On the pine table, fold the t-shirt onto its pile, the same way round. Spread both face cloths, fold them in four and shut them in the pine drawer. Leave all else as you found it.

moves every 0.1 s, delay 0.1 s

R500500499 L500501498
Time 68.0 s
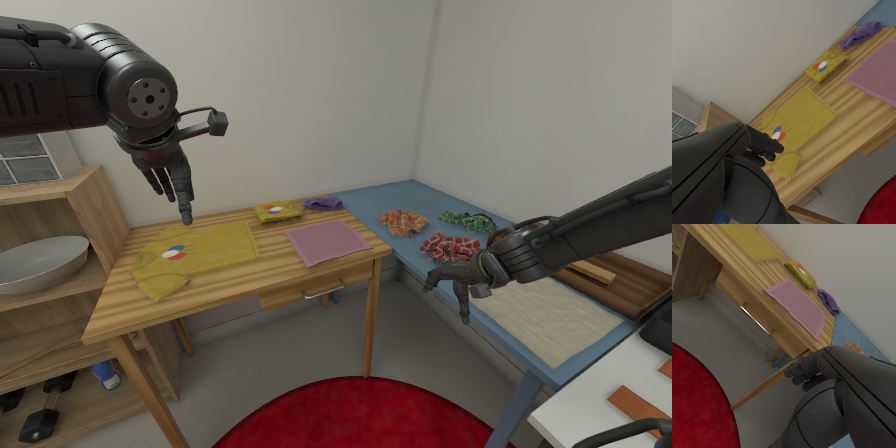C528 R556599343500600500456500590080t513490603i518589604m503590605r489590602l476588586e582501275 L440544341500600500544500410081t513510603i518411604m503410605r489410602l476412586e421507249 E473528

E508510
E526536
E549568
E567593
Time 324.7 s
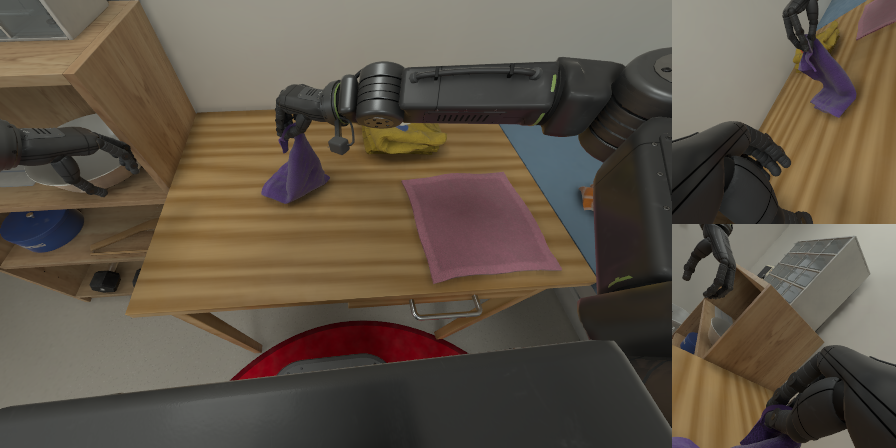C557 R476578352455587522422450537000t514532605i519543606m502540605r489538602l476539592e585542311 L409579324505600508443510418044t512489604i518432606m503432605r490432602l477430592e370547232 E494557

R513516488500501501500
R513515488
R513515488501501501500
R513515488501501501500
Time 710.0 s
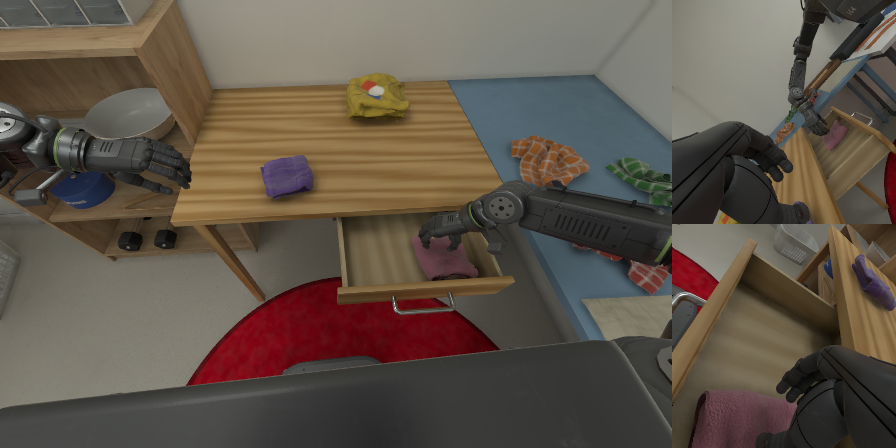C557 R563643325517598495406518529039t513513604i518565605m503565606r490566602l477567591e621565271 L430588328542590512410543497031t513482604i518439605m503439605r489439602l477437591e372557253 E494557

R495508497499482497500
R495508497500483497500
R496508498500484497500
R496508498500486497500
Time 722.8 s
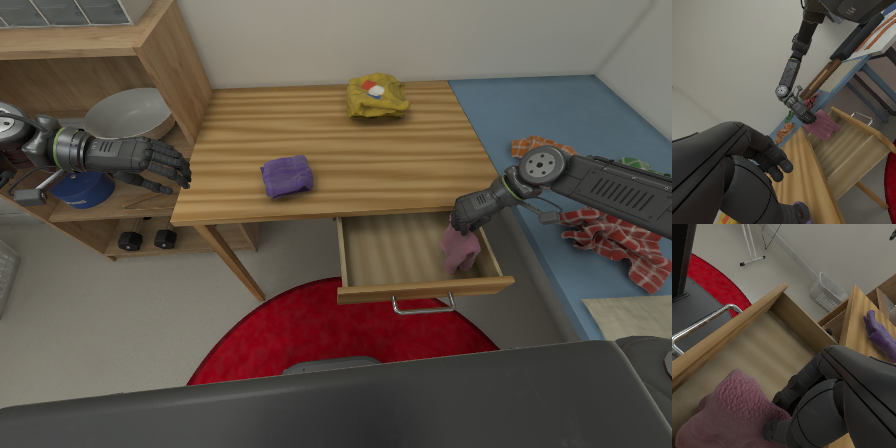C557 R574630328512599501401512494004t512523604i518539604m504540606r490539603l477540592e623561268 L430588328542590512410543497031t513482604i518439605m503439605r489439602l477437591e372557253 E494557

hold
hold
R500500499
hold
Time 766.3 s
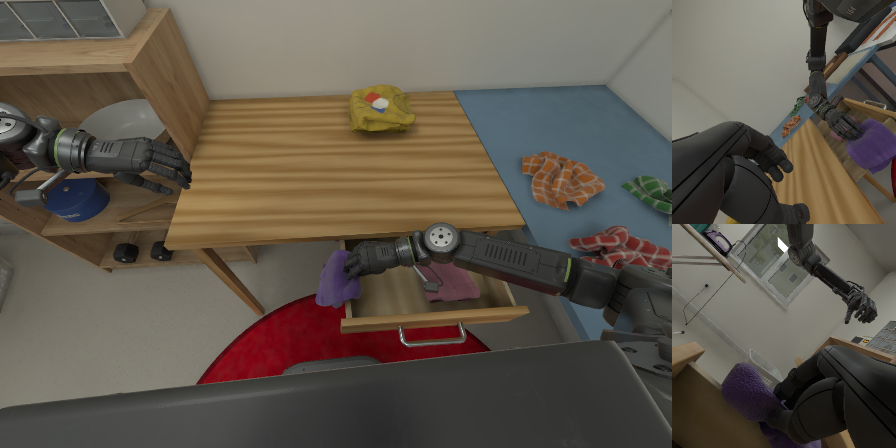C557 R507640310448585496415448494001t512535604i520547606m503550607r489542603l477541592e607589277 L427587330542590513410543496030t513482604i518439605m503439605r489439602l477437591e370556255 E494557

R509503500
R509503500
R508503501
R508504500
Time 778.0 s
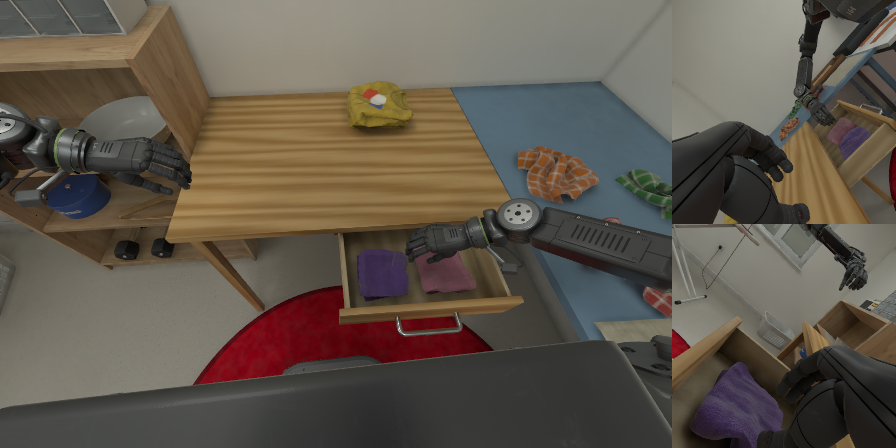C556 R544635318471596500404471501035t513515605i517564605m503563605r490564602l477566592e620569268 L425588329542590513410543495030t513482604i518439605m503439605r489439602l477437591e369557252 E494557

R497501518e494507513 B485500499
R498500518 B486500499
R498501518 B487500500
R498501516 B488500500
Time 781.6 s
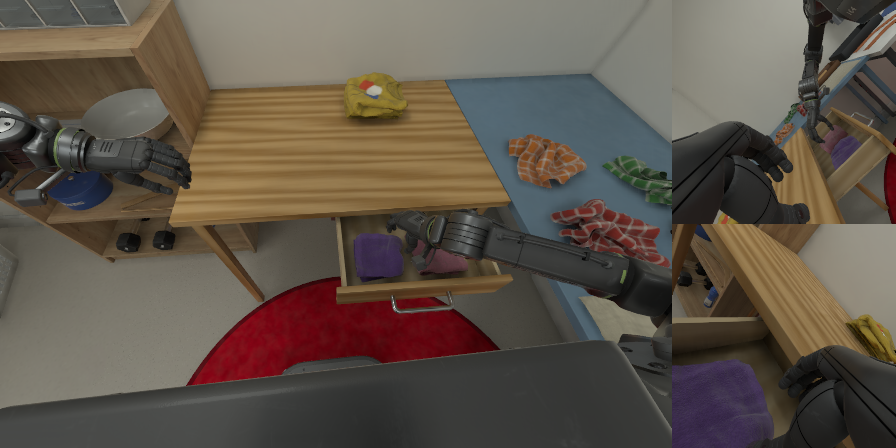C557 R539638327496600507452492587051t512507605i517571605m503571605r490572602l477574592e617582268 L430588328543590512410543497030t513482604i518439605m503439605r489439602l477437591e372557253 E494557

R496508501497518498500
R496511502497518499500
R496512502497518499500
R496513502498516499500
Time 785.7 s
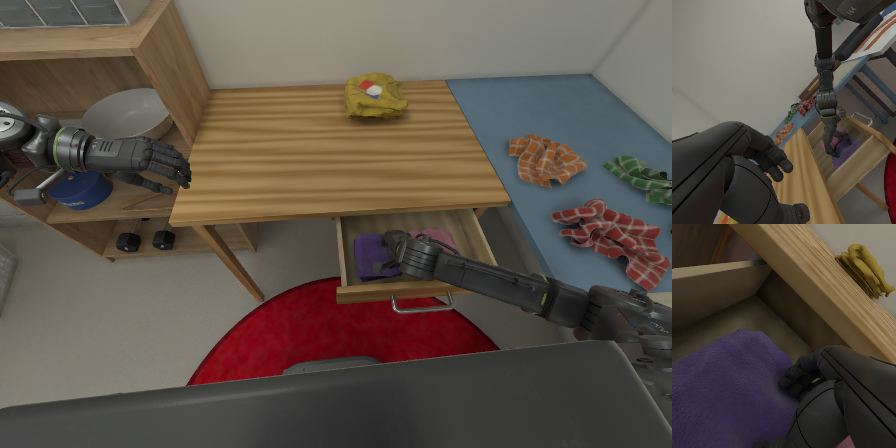C557 R535658327500600501491499600053t513507604i518572605m503572605r490572602l477574592e604600269 L430588328543590512410543497030t513482604i518439605m503439605r489439602l477437591e372557253 E494557

Ri499499500
hold
Rt500496500i500502500m500504500r500503500l500503499
Rt500490500i500509500m500510500r500509500l500507497
Rt500485500i500514500m500515500r500511500l500507497
Rt500485499i500514499m500514499r500509500l500507497
Rt500488498i500510498m500511499
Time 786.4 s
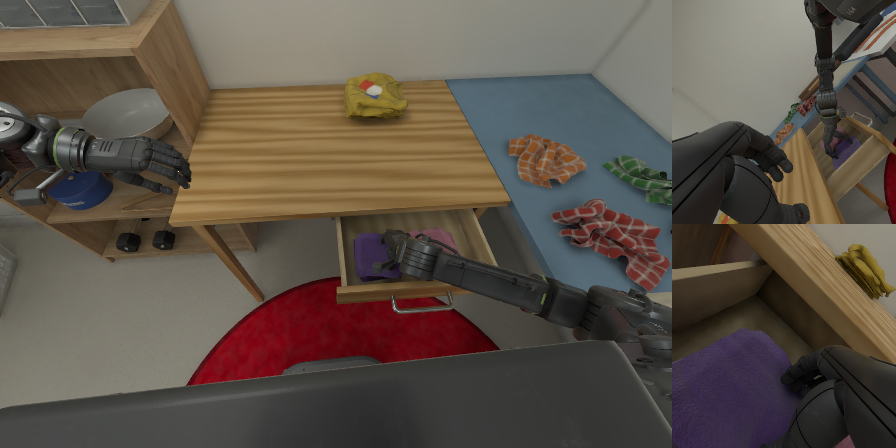C557 R535658327500600501491499600066t513500605i517579606m503579605r490579602l477578591e604600269 L430588328543590512410543497030t513482604i518439605m503439605r489439602l477437591e372557253 E494557

Ri500505499r500501500
Rt500507502i500496502m500498501r500496500l500499500
Rt500522503i500487503m500491501
R501502499t500534502i500480503m500487501
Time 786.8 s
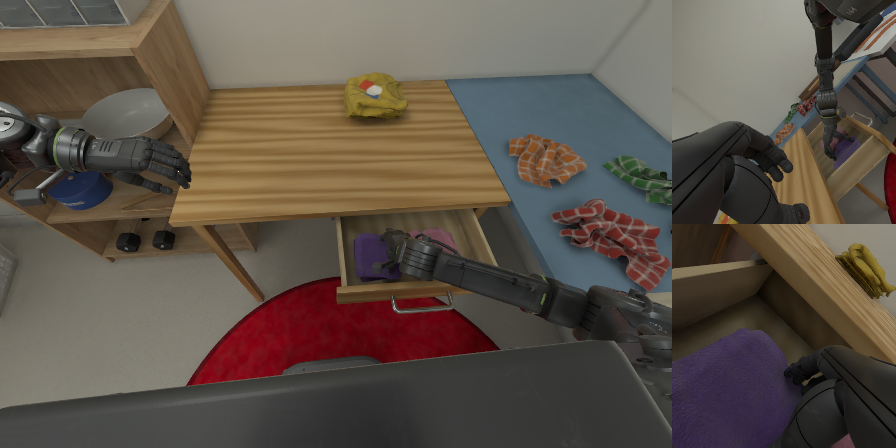C557 R535658327500600500491500600080t513493604i517586605m503588605r490581602l477581590e604600269 L430588328543590512410543497030t513482604i518439605m503439605r489439602l477437591e372557253 E494557

Rt501533500i500483502
Rt501522498i500489500m500493500r500499500l499502500
Rt501513495i500485497m500487499r500496500l499499500
Rt501509495i500485497m500484499r500491500l499494501
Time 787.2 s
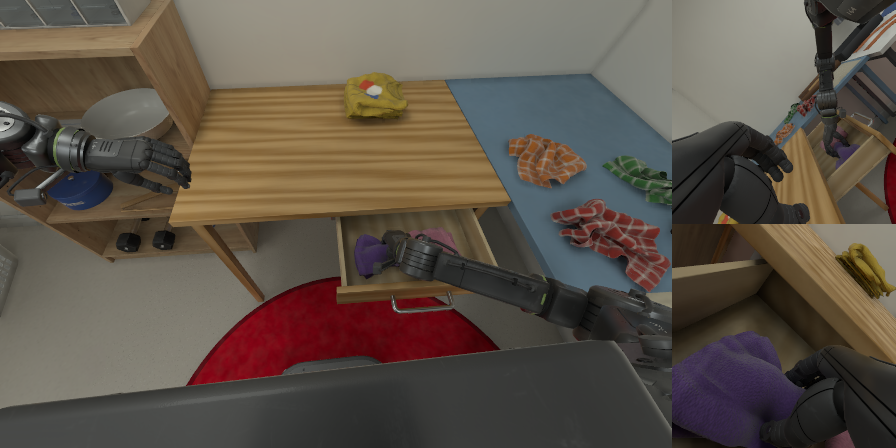C557 R535658327500600500491500600037t513523606i518569607m503576606r490579602l477578590e604600269 L430588328543590512410543497030t513482604i518439605m503439605r489439602l477437591e372557253 E494557

Rt500503497i500490497m500488499r500486500l500488501
Rt500504499i500492499m500490500r500483500l500484501
Rt500502500i500494499m500494500r500484500l500485500
Rt500501500i500496500l500490500
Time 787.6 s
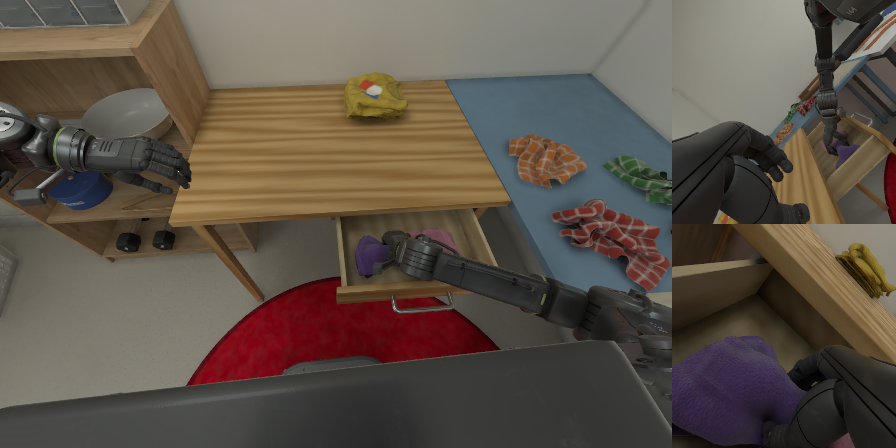C557 R535658327500600500491500600027t513522604i518561605m503563605r490563603l477564592e604600269 L430588328543590512410543497030t513482604i518439605m503439605r489439602l477437591e372557253 E494557

R500502499t499501500
Rt499501500i500498500m500499500
hold
Rt499502500r500497499l500499500
hold
Rm500498500
hold
Rt499502500r500497500
Rl500499500
hold
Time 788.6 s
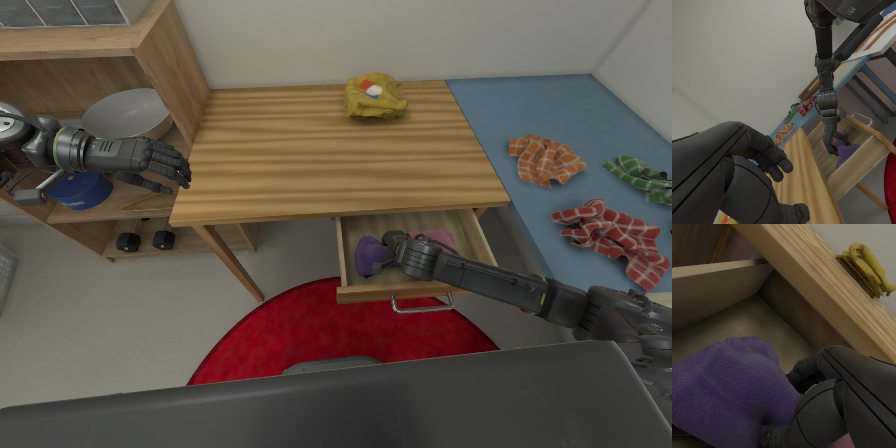C557 R535658327500600500491500600029t514519605i518560606m503560606r489557603l477556592e604601269 L430588328543590512410543497030t513482604i518439605m503439605r489439602l477437591e372557253 E494557

hold
R501500499
R501497499
R501494499
R501490500500500500500
R501487500r500497499
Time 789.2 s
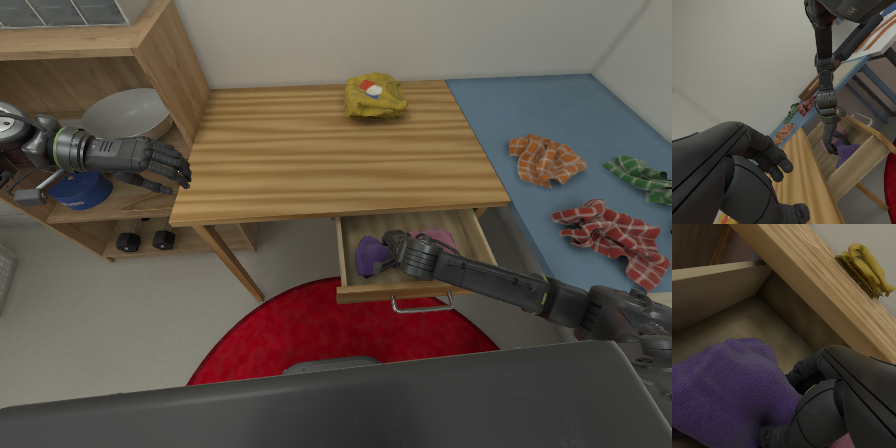C557 R536657327500600500491500600030t514518605i518560606m503560606r489556603l477555592e604600269 L430588328543590512410543497030t513482604i518439605m503439605r489439602l477437591e372557253 E494557

R501484500
R501483499
R501482499
R503482499501500500500
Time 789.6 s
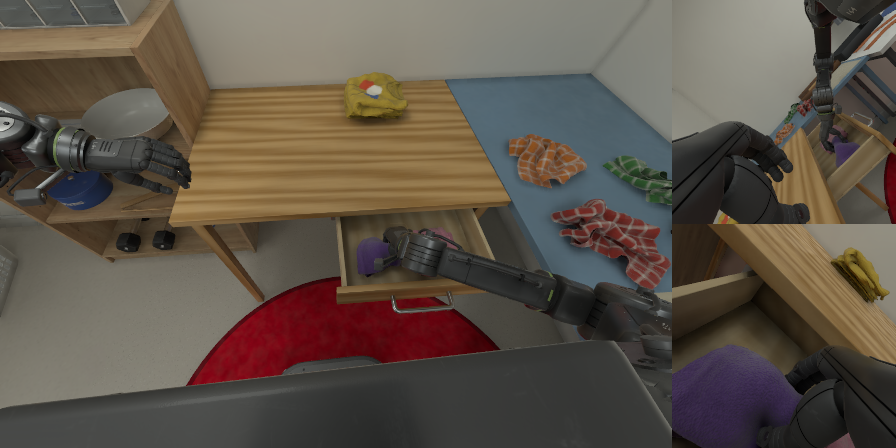C557 R536653327500600500491500600030t514518605i518560606m503560606r489555603l477555592e605599269 L430588328543590512410543497030t513482604i518439605m503439605r489439602l477437591e372557253 E494557

R503482498503500500500
R505483497505500500500
R507484497507500501500
R508484496508500501500
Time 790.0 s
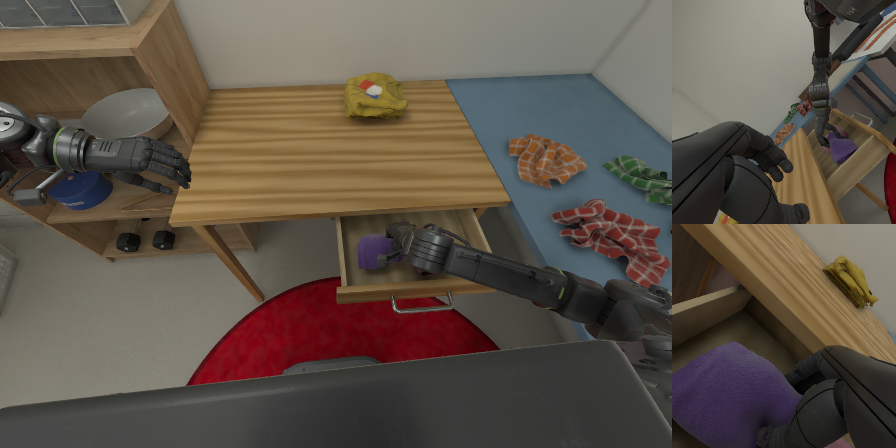C557 R536646327500600503492497600030t514518605i518560606m503560606r489555603l477555592e607597269 L430588328543590512410543497030t513482604i518439605m503439605r489439602l477437591e372557253 E494557

R509484496510500501500
R510484495511500501500t499504499
R511485494512500501500
R511486495512500501500
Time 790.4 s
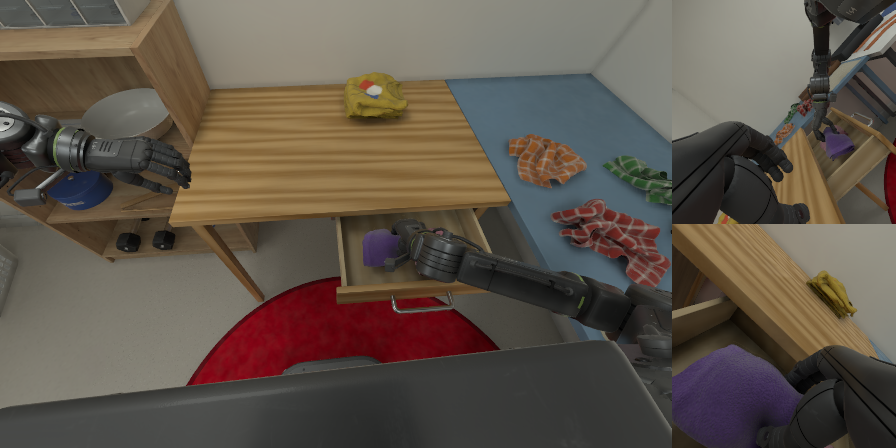C557 R539641326499599513492487599030t514518605i518560606m503560606r489555603l477555592e611593266 L430588328543590512410543497030t513482604i518439605m503439605r489439602l477437591e372557253 E494557

R511489495512500501500
R509492496510500501500
R506494496508499501500i500498500
hold
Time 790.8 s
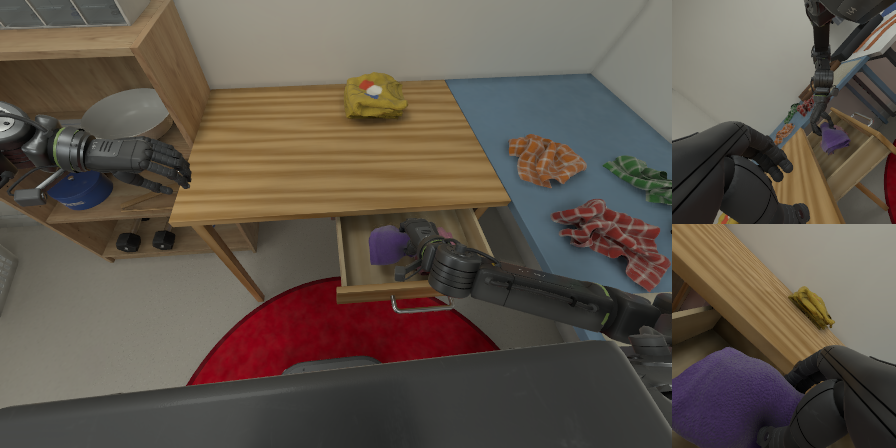C557 R542636325498597526492474596029t514518605i518560606m503560606r489555603l477555592e615590262 L430588328543590512410543497030t513482604i518439605m503439605r489439602l477437591e372557253 E494557

hold
R501500499
hold
hold
hold
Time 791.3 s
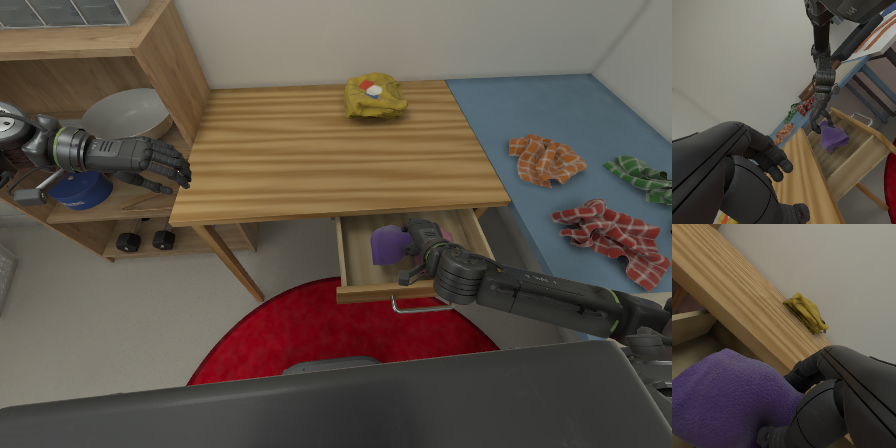C557 R543635325498596529491471595029t514518605i518560606m503560606r489555603l477555592e616588260 L430588328543590512410543497030t513482604i518439605m503439605r489439602l477437591e372557253 E494557

hold
R499501499
R498501499499500500500
R496501500498501500500
R494501500497500500500
R491501500497500500500
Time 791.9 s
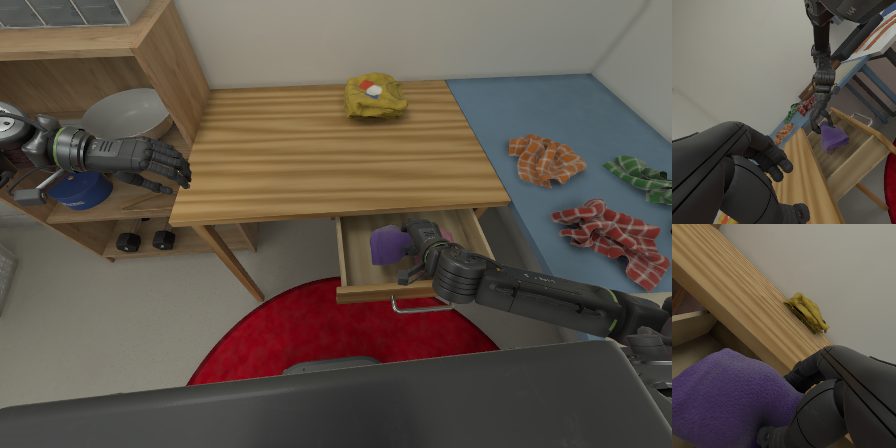C557 R543635325498596528491472595029t514518605i518560606m503560606r489555603l477555592e615589261 L430588328543590512410543497030t513482604i518439605m503439605r489439602l477437591e372557253 E494557

R490502500496500500500e493506510
R489502500496500500500e492506511
R490503500495500500500
R490503500495500500500
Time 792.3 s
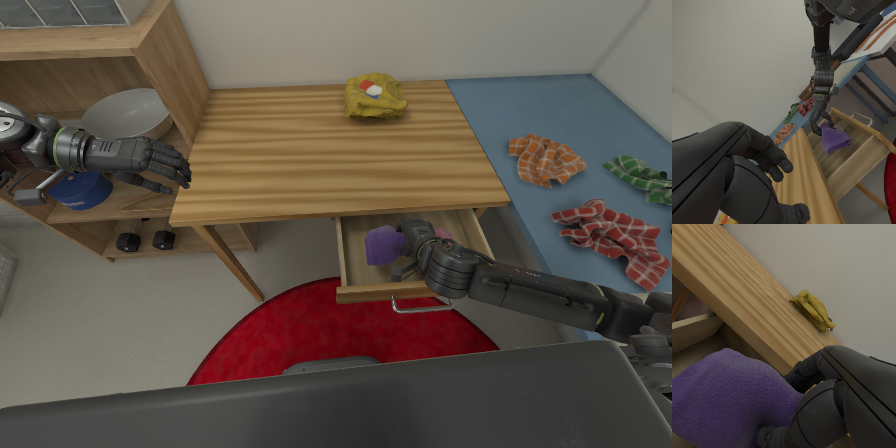C557 R539636325498597524492476597029t514518605i518560606m503560606r489555603l477555592e613591263 L430588328543590512410543497030t513482604i518439605m503439605r489439602l477437591e372557253 E494557

R491503500495500500500
R491503500495500499500
R491503500495500499500
R492504501495500499500
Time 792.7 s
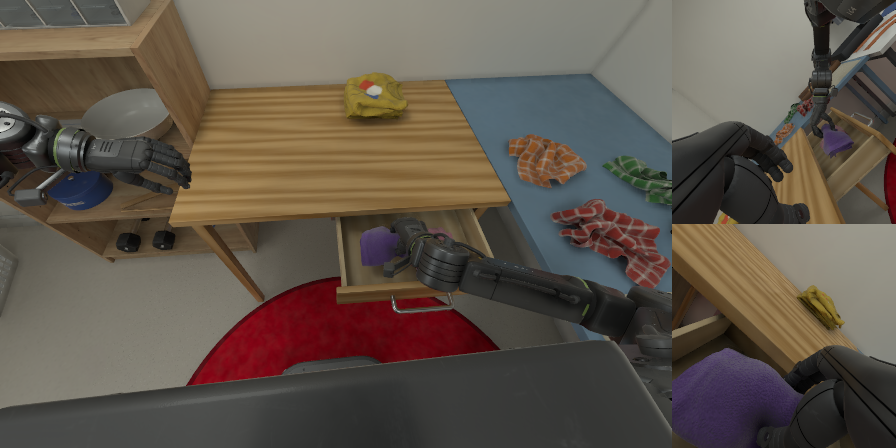C557 R537637325498598519492481598029t514518605i517560606m503560606r489555603l477555592e610594266 L430588328543590512410543497030t513482604i518439605m503439605r489439602l477437591e372557253 E494557

R492504501495500500500
R493506501495500500500
R492507502495500500500
R492508502495500500500
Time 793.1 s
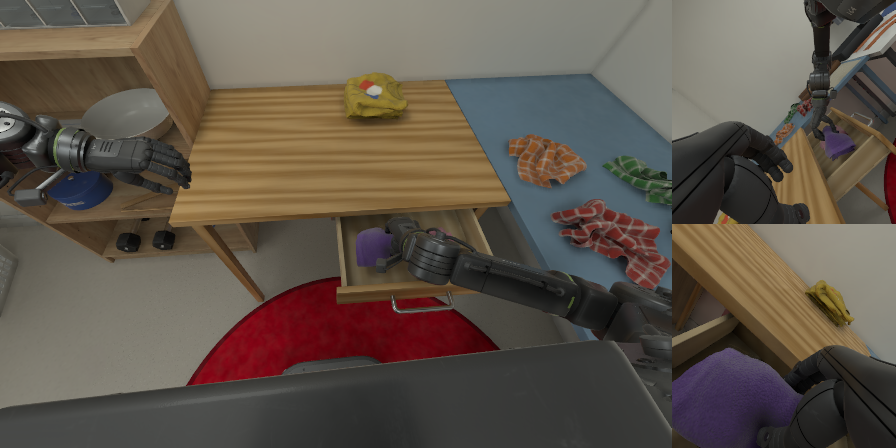C557 R534638325499599514492486599029t514518605i517560606m503560606r489555603l477555592e607596268 L430588328543590512410543497030t513482604i518439605m503439605r489439602l477437591e372557253 E494557

R493509502494500499500
R494510501495500499500
R495510501495500500500
R497510501496500500500
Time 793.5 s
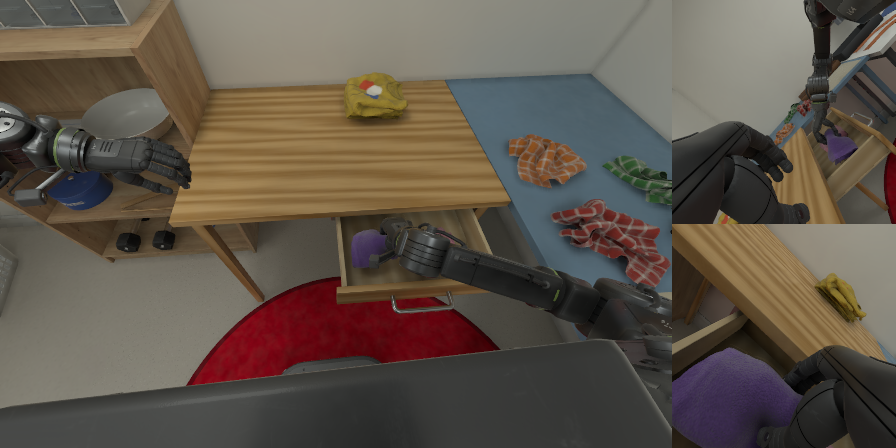C557 R531640326499600507491492599029t514518605i517560606m503560606r489555602l477555592e604599271 L430588328543590512410543497030t513482604i518439605m503439605r489439602l477437591e372557253 E494557

R499510501497500500500
R501510501498500500500
R502510501498500500500
R503510500
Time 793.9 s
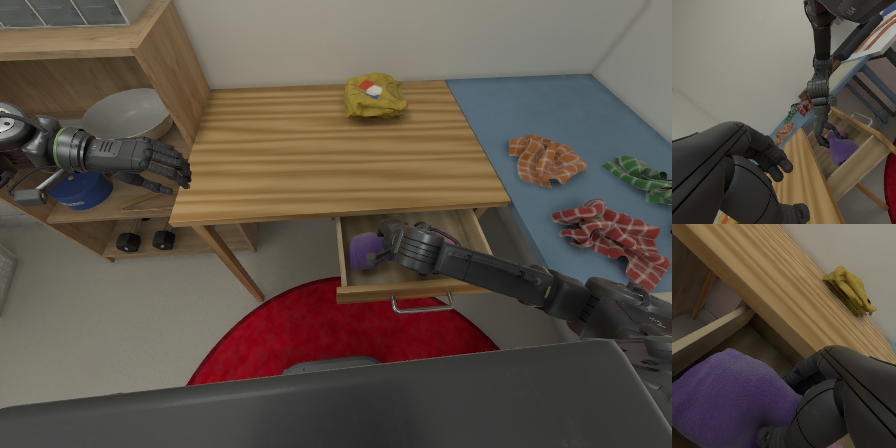C557 R530644327500600503492497600029t514518605i517560606m503560606r489555602l477555592e603600271 L430588328543590512410543497030t513482604i518439605m503439605r489439602l477437591e372557253 E494557

R504511500498500500500
R505511500
R506511500
R506510500
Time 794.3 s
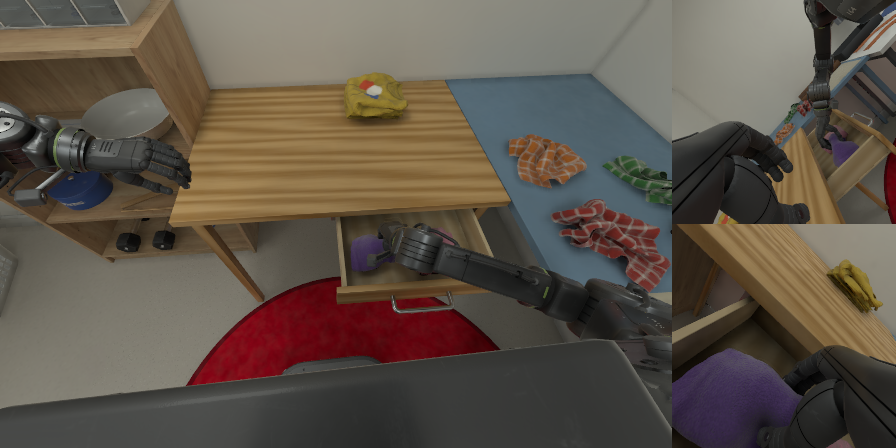C557 R531647327499600501491499600029t514518605i517560606m503560606r489555602l477555592e603600271 L430588328543590512410543497030t513482604i518439605m503439605r489439602l477437591e372557253 E494557

R506510500
R505510500
R505510500
R505510500
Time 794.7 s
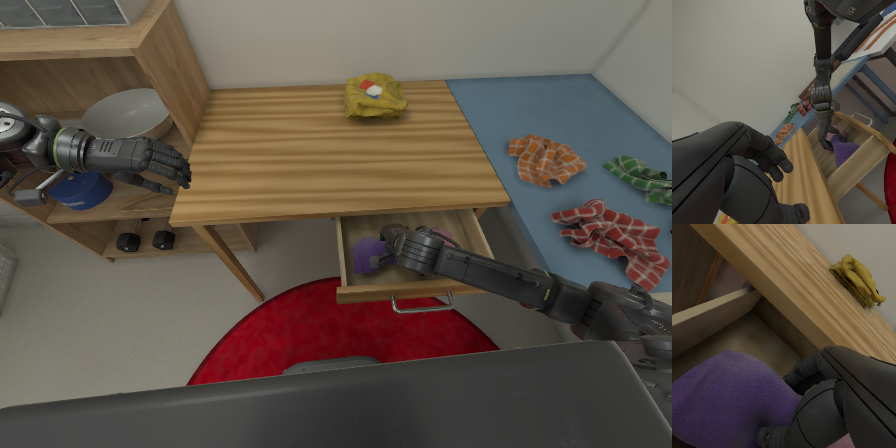C557 R533650327500600501492499600029t514518605i517560606m503560606r489555602l477555592e604600270 L430588328543590512410543497030t513482604i518439605m503439605r489439602l477437591e372557253 E494557

R506510500
R506510500499500500500
R505510499
R505509499
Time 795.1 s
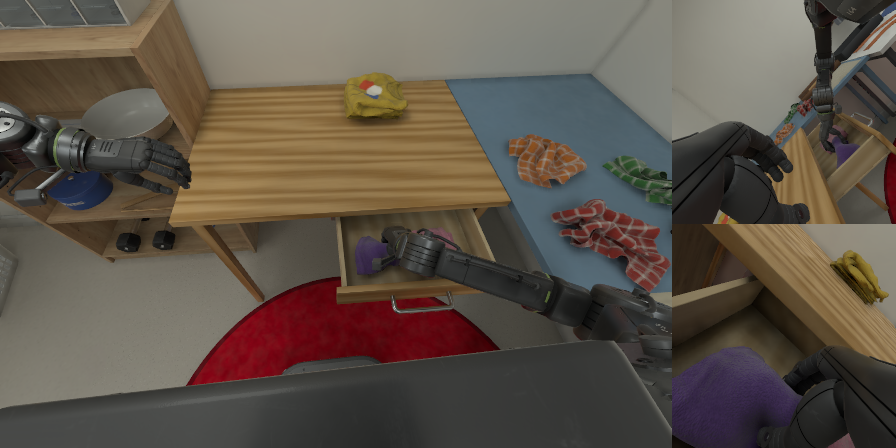C557 R535653327500600501491499600029t514518605i517560606m503560606r489555602l477555592e604600269 L430588328543590512410543497030t513482604i518439605m503439605r489439602l477437591e372557253 E494557

R504508499
R503506500
R503505500
hold
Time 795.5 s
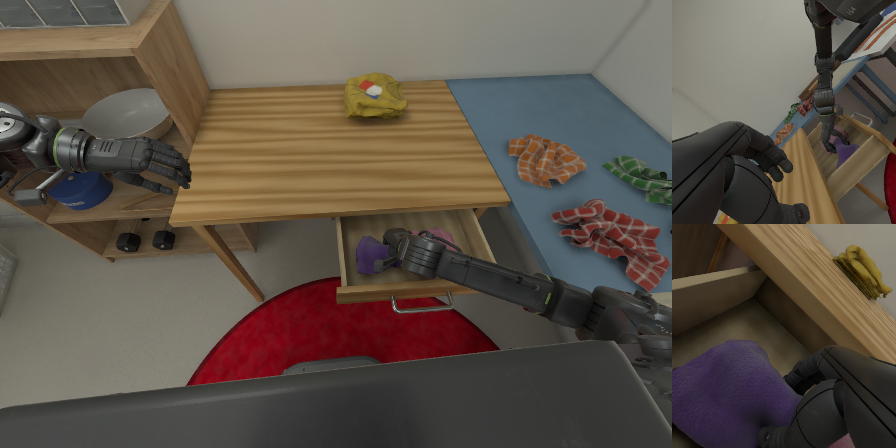C557 R536656327500600500492500600029t514518605i517560606m503560606r489555602l477555592e604600268 L430588328543590512410543497030t513482604i518439605m503439605r489439602l477437591e372557253 E494557

hold
hold
R500502499
R500504499
R500506499
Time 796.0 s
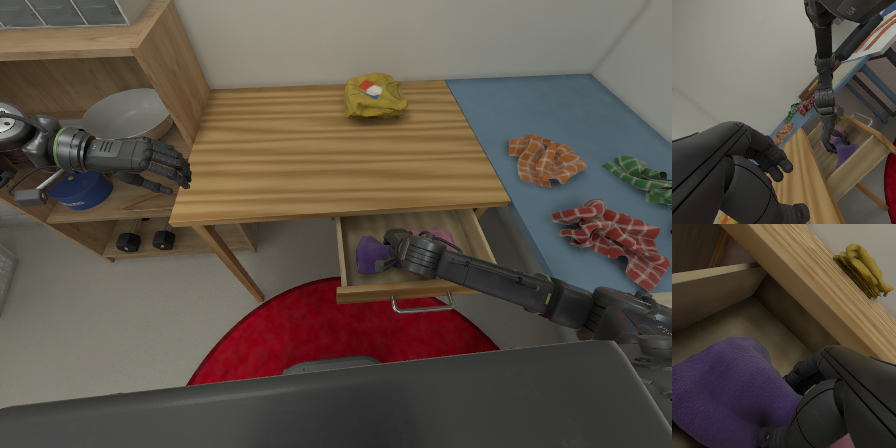C557 R536656327500600500492500600029t514518605i517559606m503560606r489555602l477555592e605600268 L430588328543590512410543497030t513482604i518439605m503439605r489439602l477437591e372557253 E494557

R501507499
R501507499
R501506499501500499500
hold
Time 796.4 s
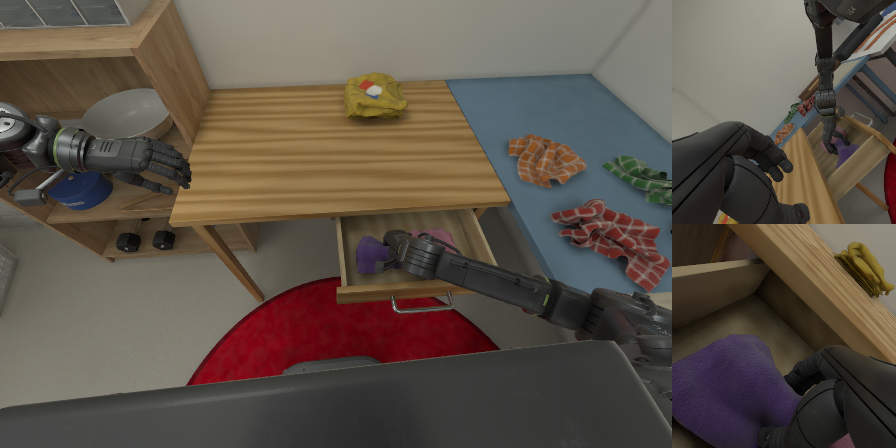C557 R536658327500600500492500600029t514518605i517559606m503560606r489555602l477555592e604601268 L430588328543590512410543497030t513482604i518439605m503439605r489439602l477437591e372557253 E494557

hold
R500503499500500500500
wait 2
R501503499
hold
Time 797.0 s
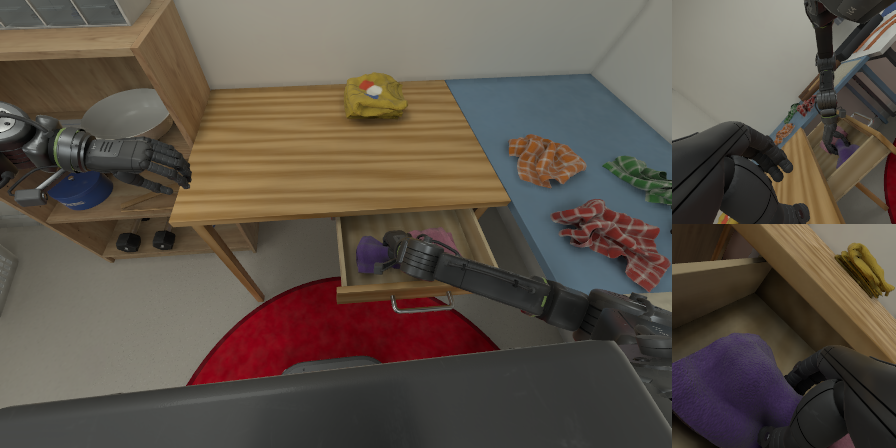C557 R536658327500600501491499600029t513518605i517559606m503560606r489555602l477555592e604601268 L430588328543590512410543497030t513482604i518439605m503439605r489439602l477437591e372557253 E494557

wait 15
R501504499
hold
hold
hold
R501504499
hold
R501504499499500500500
hold
R502504499
hold
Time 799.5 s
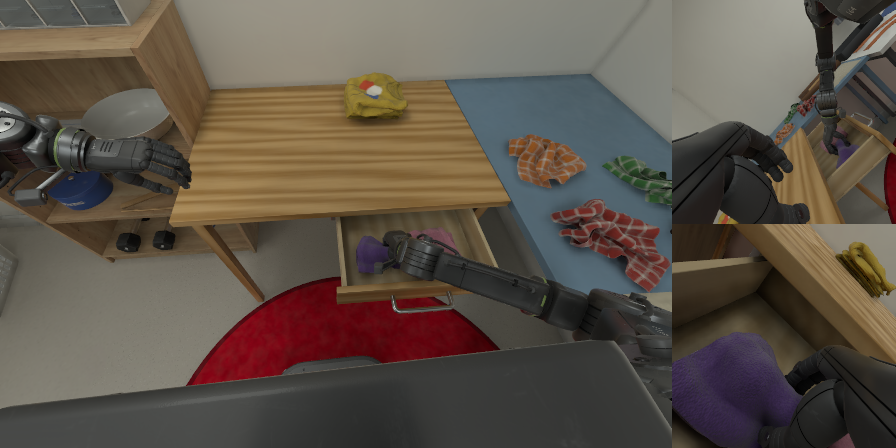C557 R536659328500600500491500600028t513518605i517559606m503560606r489554602l477555592e604601268 L430588328543590512410543497030t513482604i518439605m503439605r489439602l477437591e372557253 E494557

R502505499
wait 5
R501501500
hold
hold
hold
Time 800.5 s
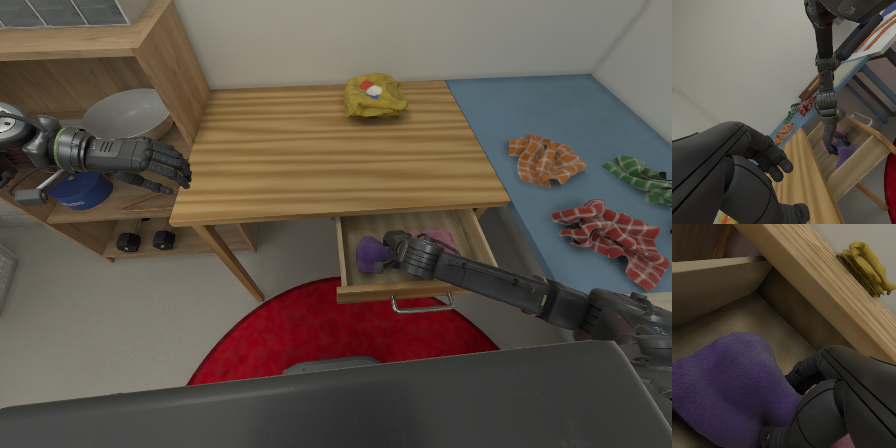C557 R536659328500600500491500600029t513518605i518559606m503560606r489554602l477555592e604601268 L430588328543590512410543497030t513482604i518439605m503439605r489439602l477437591e372557253 E494557

R501501499
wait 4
R501501499
hold
hold
hold
Rt499502500i500499500m500501500r501500500l499501500
Rt499493501i500508501m500509500r500510502l499510501
Rt499481501i500520501m500519501r500521501l499520500
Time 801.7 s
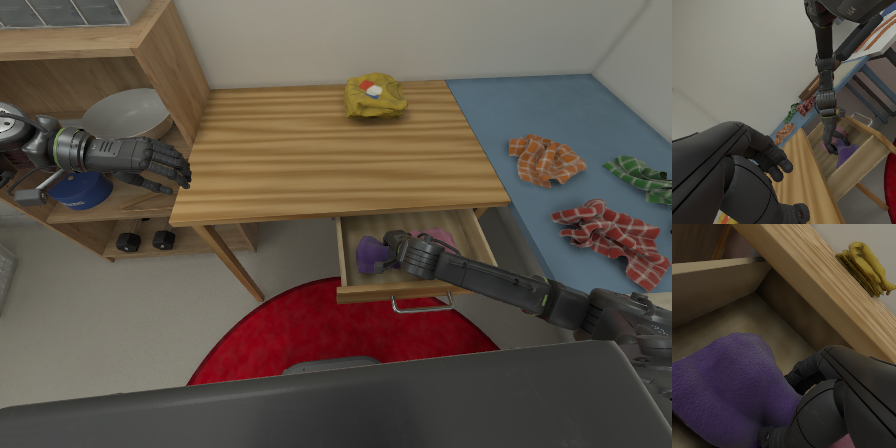C557 R536658327500600500491500600029t514518605i518559606m503560606r489554602l477555592e604601268 L430588328543590512410543497030t513482604i518439605m503439605r489439602l477437591e372557253 E494557

Rt499477500i500521500m500520501r500526500l499525497
Rt499478498i500519498m500518499r501520499l501517496
R500501500t500485496i500509498r501513498l501510496
R500502500t500495499l501506497
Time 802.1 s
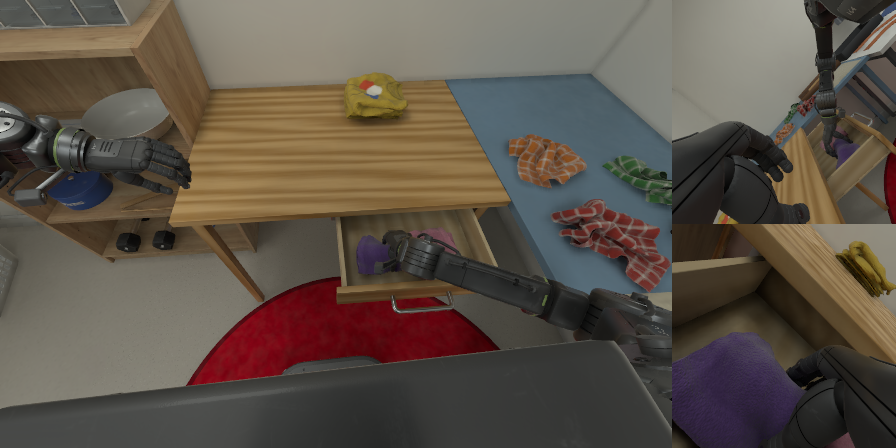C557 R536658327500600500491500600072t513496605i518581606m503581607r489580604l476580590e604601268 L430588328543590512410543497030t513482604i518439605m503439605r489439602l477437591e372557253 E494557

R500504499t500501500r500503499
R501506499
hold
hold
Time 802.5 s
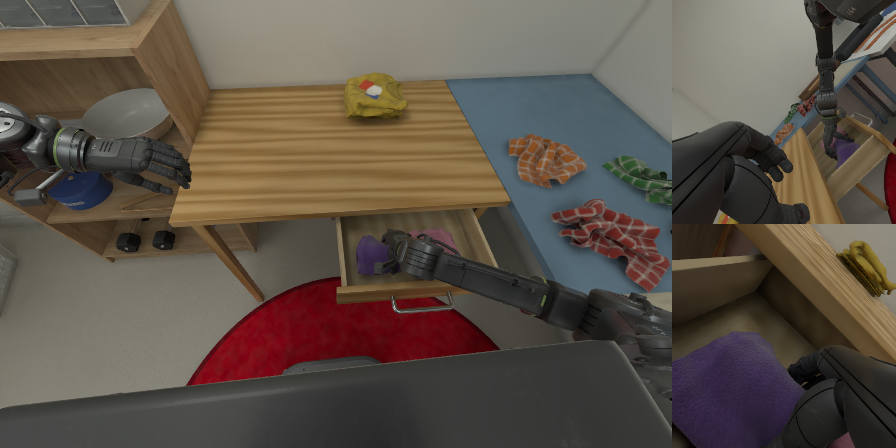C557 R536659327500600500491500600080t512491604i518585605m503586605r490586602l477585587e604601267 L430588328543590512410543497030t513482604i518439605m503439605r489439602l477437591e372557253 E494557

R500501499500500501500
R500501499
hold
R501501499
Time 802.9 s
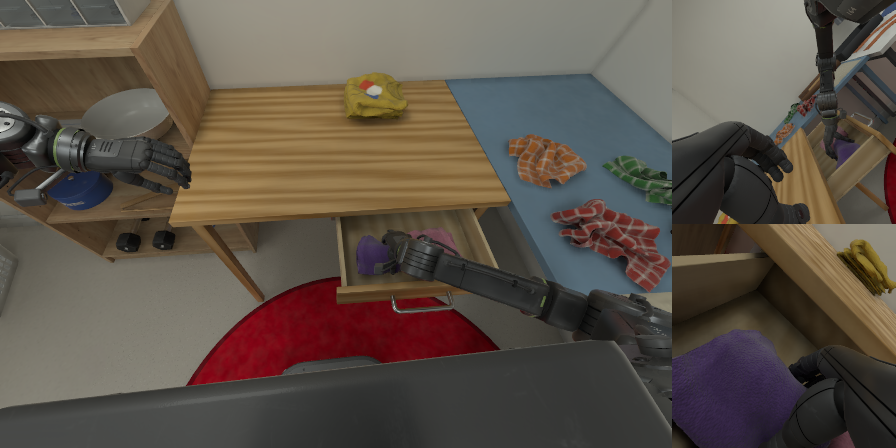C557 R536660327500600500491500600080t513493604i518585605m503586605r490586602l477585587e604601267 L430588328543590512410543497030t513482604i518439605m503439605r489439602l477437591e372557253 E494557

hold
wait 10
R500498499
R500496499
R501492499
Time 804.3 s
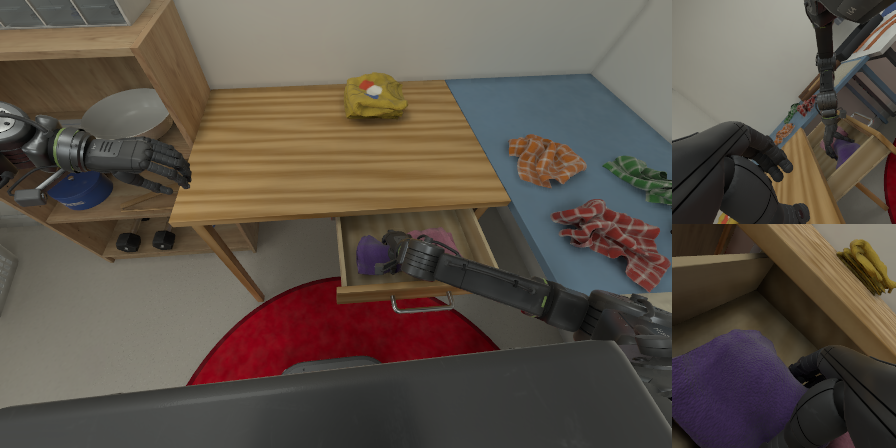C557 R536659327499600500491500600080t513493604i518585605m503586605r490586602l477585587e604601267 L430588328543590512410543497030t513482604i518439605m503439605r489439602l477437591e372557253 E494557

R501489500
R501485500
R501482499501500500500
R501480499
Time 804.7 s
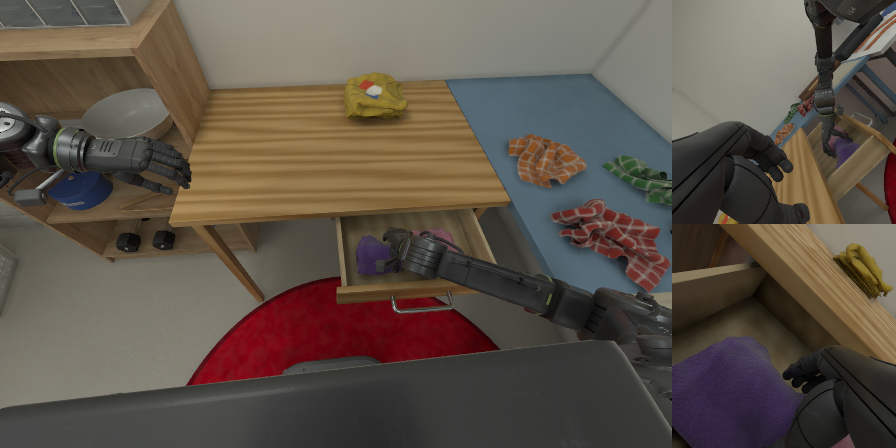C557 R536655327499600500491500600079t512494604i518585605m503586605r490586602l477585587e605600267 L430588328543590512410543497030t513482604i518439605m503439605r489439602l477437591e372557253 E494557

R501479499
R501480499
R502480499501498500500
R503480498502494500500
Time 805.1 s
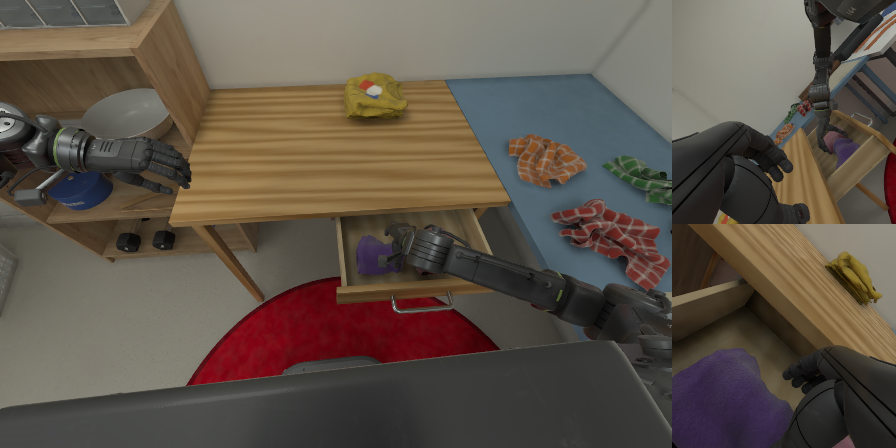C557 R537648327499600500491500600080t512493604i518585605m503586605r490586602l477585587e606598268 L430588328543590512410543497030t513482604i518439605m503439605r489439602l477437591e372557253 E494557

R506481498502490500500
R506483497503488500500
R506485497503488500500
R505488497503490501500
